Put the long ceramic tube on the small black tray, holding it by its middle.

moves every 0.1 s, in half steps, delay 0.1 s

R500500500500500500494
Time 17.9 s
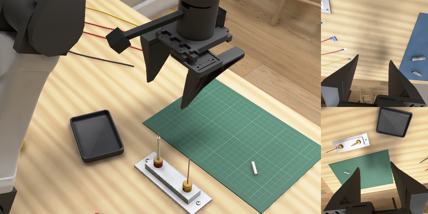C544 R506642401497600499437499577075 L412645515499600499436501577075

R500500497498494499500
R498500496494484498489
R495502491485468496500
R489504491479454494494
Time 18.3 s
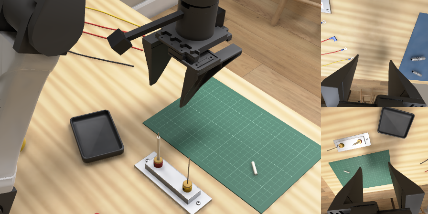C544 R506642401498600497432501574064 L412645515499600499436501577075

R486508489475444493500
R484512485472442496494
R482510484472442496500
R484508485474442495494
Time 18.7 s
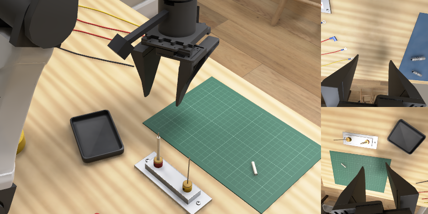C544 R504644399505598482412513545052 L412645515499600499436501577075

R484508488474442495500
R484508488475442493495
R486508489474442495500
R487508487474442495494
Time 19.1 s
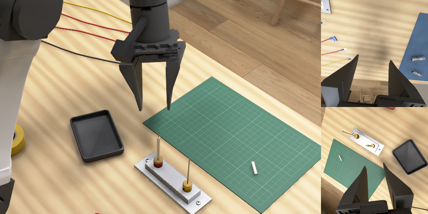C544 R500647396518593467402520503041 L412645515499600499436501577075

R491508488471442495500
R493508487471442495494
R497508488470444497500
R497508488470446497500
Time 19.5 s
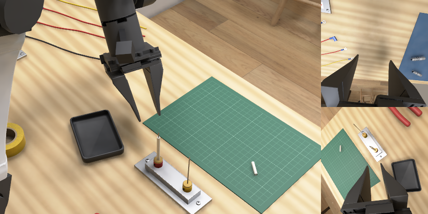C544 R498650394530586460407518468029 L412645515499600499436501577075

R500508490470446497500
R503508490467446497500
R507506491470450497500
R509502492474458497500
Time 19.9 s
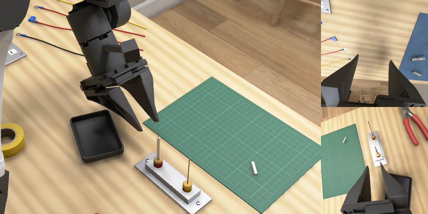C544 R498653392547576455426506433029 L412645515499600499436501577075

R508498493482468496500
R508496496487478497500
hold
hold
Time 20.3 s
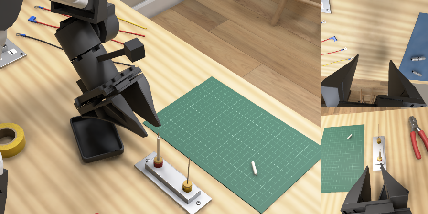C544 R499653391553572455436499423029 L412645515499600499436501577075

R502496501500496497500
hold
hold
R502496497
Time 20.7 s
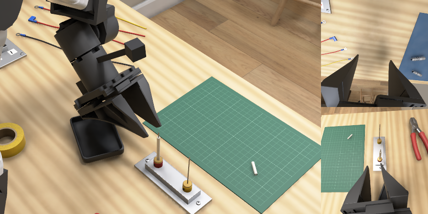C544 R499654391554571455437499423029 L412645515499600499436501577075

R503498487504498495500
R504500478505498494500
R507502472506498492500
R511504470506500492500
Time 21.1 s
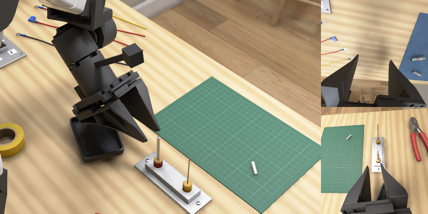C544 R499655387555571457437502422029 L412645515499600499436501577075

R514504473506500492489
R514502478505500491500
R511498486503500492500
R509496492
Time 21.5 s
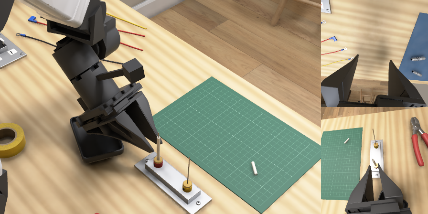C544 R501656384558570459437506423018 L412645515499600499436501577075

hold
hold
hold
R506494492501498496500
R509492489
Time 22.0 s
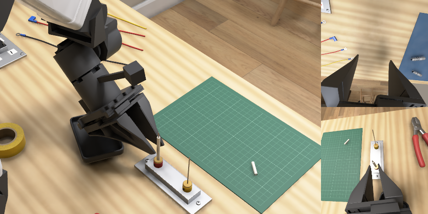C544 R502656383558570459437507423018 L412645515499600499436501577075

R507492491501500496500
hold
hold
R504494498502500497497
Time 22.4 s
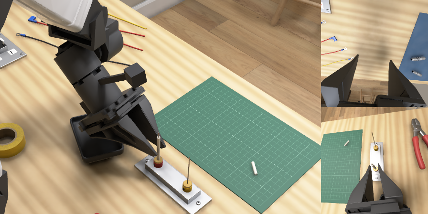C544 R502656382558570459437507423018 L412645515499600499436501577075

hold
R502494497500500497497
R502496497
R502496497500500497497
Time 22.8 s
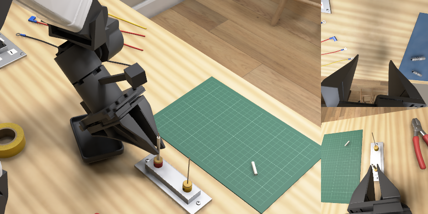C544 R503656382559570459437508423012 L412645515499600499436501577075

hold
R502496497500500497497
hold
hold
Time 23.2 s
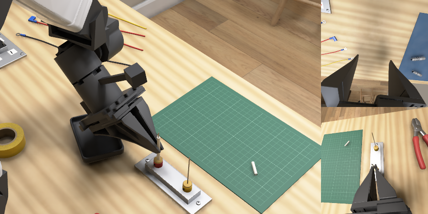C544 R502656382559570459437508423004 L412645515499600499436501577075

hold
R504486501
R506476502
R506468505
R506462505
R506454502
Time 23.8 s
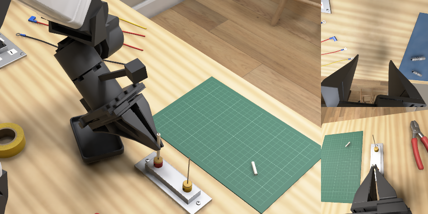C544 R503653382558570459437507423004 L412645515499600499436501577075

R507448501
R507446501
R504446501
R503444502
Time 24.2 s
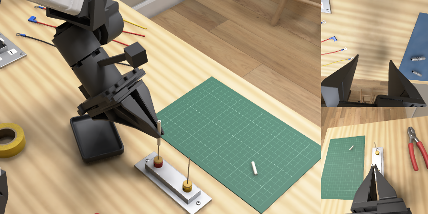C544 R503645382558570459437507423004 L412645515499600499436501577075

R503442502502500497500
R502454501506502502500
R499468504510502510500
R492484507516506525500
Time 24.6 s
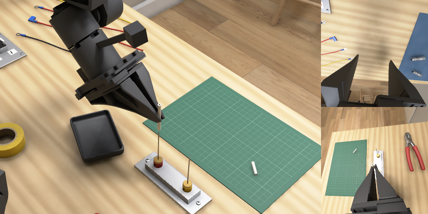C544 R503638382557571460436507423004 L412645515499600499436501577075

R486492512523510536500
R475498519529512543500
R466504527533510549500
R457510535536510551500
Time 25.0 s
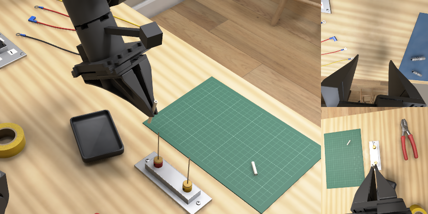C544 R499638385536587468431502428004 L412645515499600499436501577075

R454516540539508551500
R453526544540508546500
R453534547543506546500
R455538548545506543500
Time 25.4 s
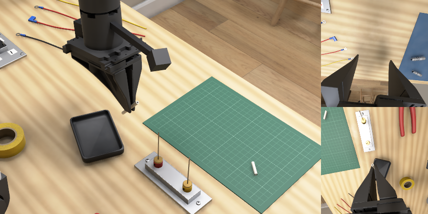C544 R490644394501600493427496432004 L412645515499600499436501577075

R455542544548504543500
R456548537548504540500
R462550532550504537500
R471544523545504530500
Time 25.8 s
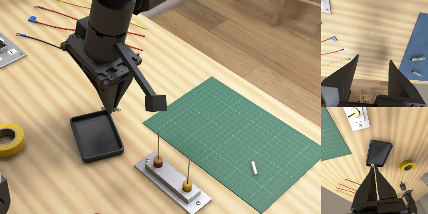C544 R482653401474594523426496433004 L412645515499600499436501577075

R481536518538502522500
R489528511526500513500
R495522506513500506500
R498512503
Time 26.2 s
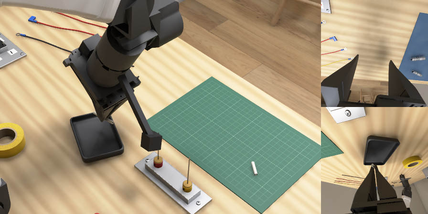C544 R479659403465586538425500434004 L412645515499600499436501577075

R499506502
hold
hold
R487506494503500502500
R476512491504500501500
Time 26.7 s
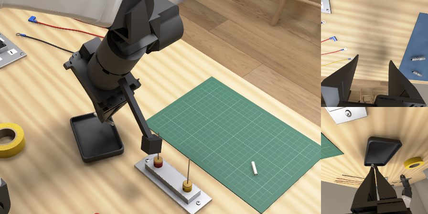C544 R480660404466585539425500434004 L412645515499600499436501577075

R476520489506500499500
R482524494507502498500
R488522499507500498500
R492516501506500499500
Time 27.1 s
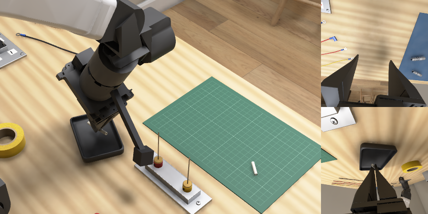C544 R476663402466585540425501434004 L412645515499600499436501577075

hold
R495502503
hold
hold
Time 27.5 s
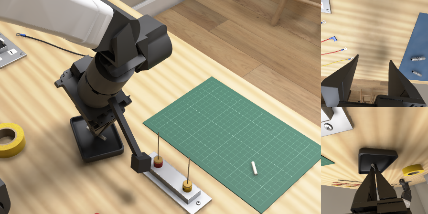C544 R476666401467585542425503434004 L412645515499600499436501577075

R492506501500500503500
R492512501499500504510
R493512499
hold
hold
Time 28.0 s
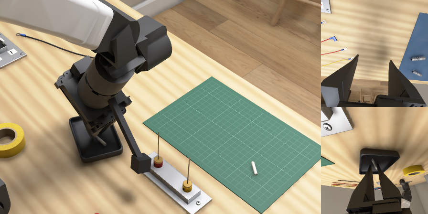C544 R476666402467584542425503434014 L412645515499600499436501577075

R493506499
R497492500
R504474501500500500500
R503454505
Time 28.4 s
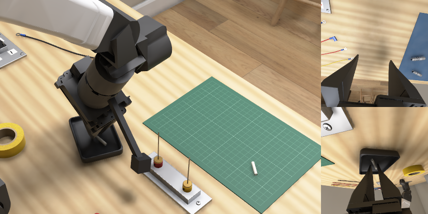C544 R476665401466585541425502434014 L412645515499600499436501577075

R504438508502500497512
R505428507
R505426504502500497514
R502438501
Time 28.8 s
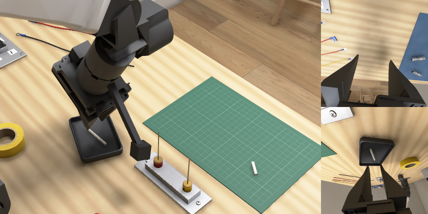C544 R476657402466585541425502434026 L412645515499600499436501577075

R499454502
hold
R500484503
hold
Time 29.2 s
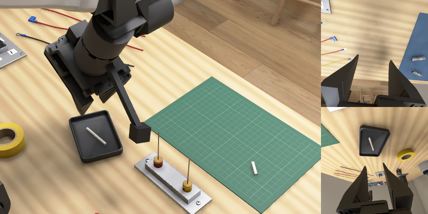C544 R476650401466585541425501434040 L412645515499600499436501577075

hold
hold
hold
hold
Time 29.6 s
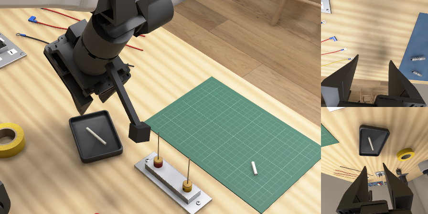C544 R475650401466585541425501434040 L412645515499600499436501577075

hold
hold
hold
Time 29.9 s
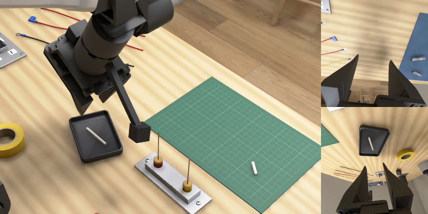C544 R475650401466585541425501434040 L412645515499600499436501577075

hold
hold
hold
hold
hold
hold
hold
hold
hold
hold
hold
hold
hold
hold
hold
hold
hold
hold
hold
hold
hold
hold
hold
hold
hold
hold
hold
hold
R503490502
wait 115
done
